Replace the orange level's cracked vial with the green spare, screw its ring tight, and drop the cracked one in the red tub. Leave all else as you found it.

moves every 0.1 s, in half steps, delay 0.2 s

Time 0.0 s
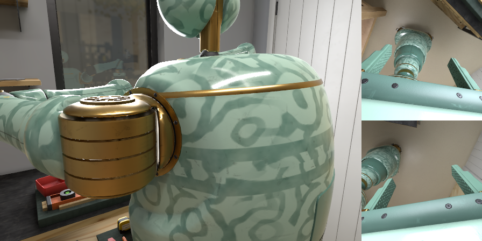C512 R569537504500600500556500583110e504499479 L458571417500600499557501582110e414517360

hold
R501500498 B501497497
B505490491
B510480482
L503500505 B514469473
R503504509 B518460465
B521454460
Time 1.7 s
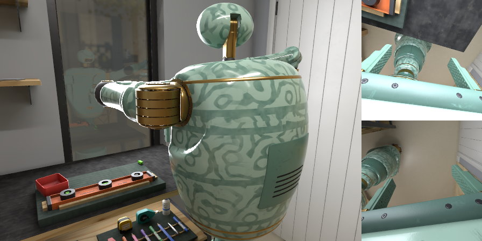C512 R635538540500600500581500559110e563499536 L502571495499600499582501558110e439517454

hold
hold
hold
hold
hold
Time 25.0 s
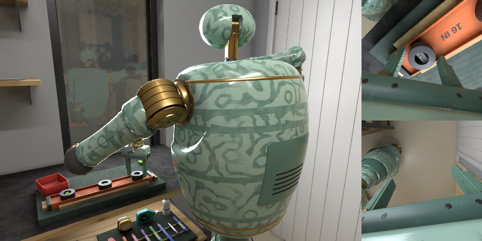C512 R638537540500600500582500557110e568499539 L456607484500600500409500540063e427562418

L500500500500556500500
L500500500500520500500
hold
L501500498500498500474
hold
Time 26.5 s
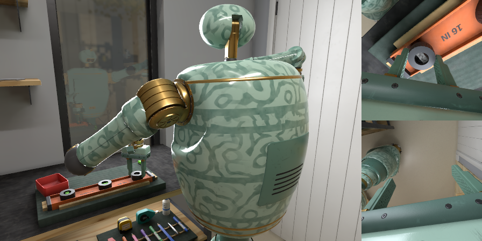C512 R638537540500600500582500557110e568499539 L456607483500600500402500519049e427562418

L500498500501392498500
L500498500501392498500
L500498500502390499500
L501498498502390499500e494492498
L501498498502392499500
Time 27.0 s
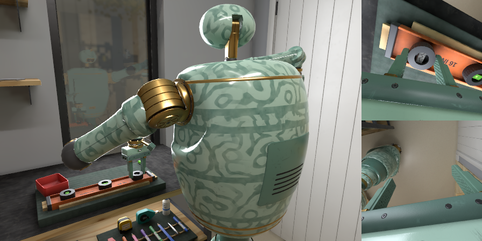C512 R638537540500600500582500557110e568499539 L456607484500600499434499425049e425558419

L498498499502392499500
L498498499501392498500
L498498499502392499500e496492499
L499498498502392499500
L499498498502392499500
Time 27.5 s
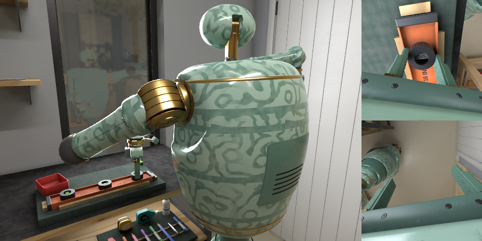C512 R638537540500600500582500557110e568499539 L456607484500600499530499405049e423555419

L499498498500392500500
L499500498500390500500
L501500498500390500500e498494501
L501498498500392500500
L501500498501390498500
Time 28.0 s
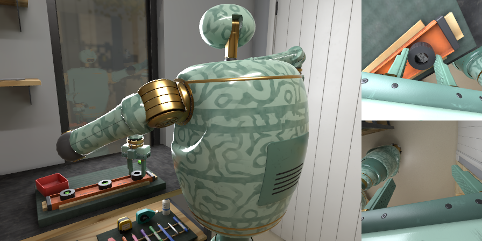C512 R638537540500600500582500557110e568499539 L456607484500600500597500477049e421552419

L501500498501392498500
L501498498500392500500
L501498498501390498500
L502498499501392498500e498496499
L502498499501400498500
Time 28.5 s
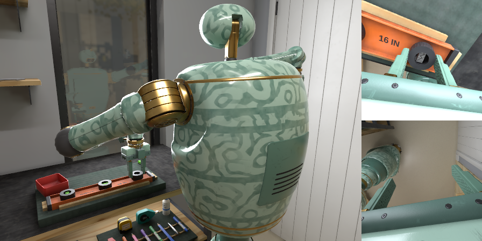C512 R638537540500600500582500557110e568499539 L456607484500600500570500572049e420549420

L502498499501414498500
L502498499501440498500
L502498499500468500500
L502496499500486500500
L502492499
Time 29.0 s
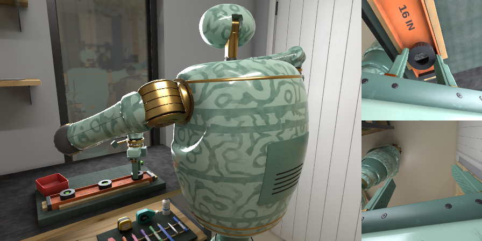C512 R638537540500600500582500557110e568499539 L456607483500600500501500600049e420547421

L502488499
L500488500
L498492499
hold
hold
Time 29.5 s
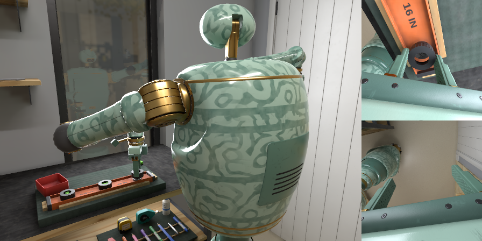C512 R638537540500600500582500557110e568499539 L456605483500600500497500600049e419546421

hold
L500486500500502500500
L499474502500506500500
L492466512500514500500
L481466528500522500500
L467476546500528500500
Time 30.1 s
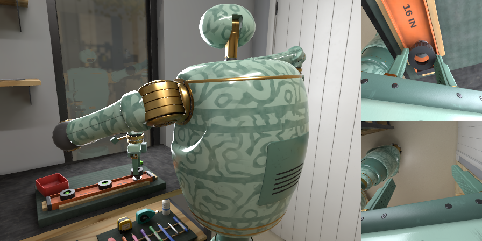C512 R638537540500600500582500557110e568499539 L456602484500600500499500600049e418544421

L459492559500532500500
L459502559500534500500
L460510555502534501500e520520531
L474532538502530501500
L486554519501526502500
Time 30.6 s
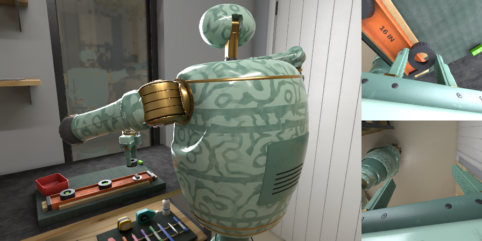C512 R638537540500600500582500557110e568499539 L448598495501600499523501597049e421542429

L494554506501520502500
L500544500502512501500
L501530498502506501500
L501520498
L501512498
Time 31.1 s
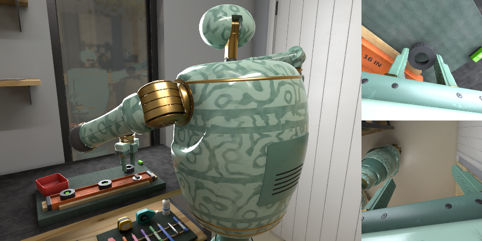C512 R638537540500600500582500557110e568499539 L443609502500600500546500589049e425550432

L501506498500500500515
hold
hold
hold
hold
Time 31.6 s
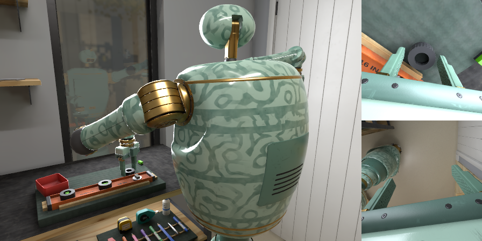C512 R638537540500600500582500557110e568499539 L443612502500600500547500588064e426552431

hold
L500488500
L500472500
L502450499500508500500
L504436495500518500468
L512448483500524500500
L522470469500530500500
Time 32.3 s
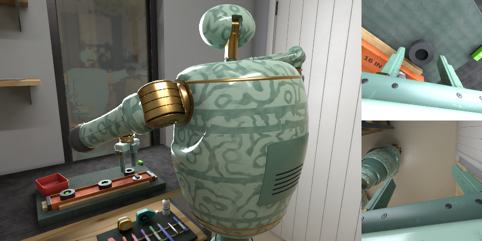C512 R638537540500600500582500557110e568499539 L443606502500600500549500587064e425549431

L530488457500532500500
L534498450498534499500
L537502446498534499500
L537504448500532500500
L527504458500526500500
